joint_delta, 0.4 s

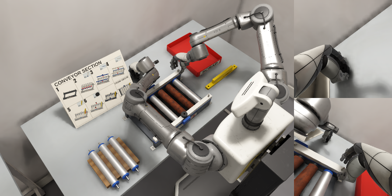R joints 104 63 -110 107 -115 41 -96, 629 -166 118, 1 15 -99, 100 3 1, 39, tips 14 23 134, 25 78 135, 6 78 135, -12 79 132. L joints 85 22 -99 68 55 -53 85, 814 -4 19, 0 0 -100, -100 -3 0, 29, tips 15 -27 134, 25 -72 135, 6 -73 136, -11 -68 131. Torso joints 695. Base. Camera -102 595 1303, 47 -34 -82, -62 -79 -3

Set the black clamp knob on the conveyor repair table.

R500500500500500500500499t500500500 L501500501499501500499503t500502500i500498500m500498500r500498500 B500500500
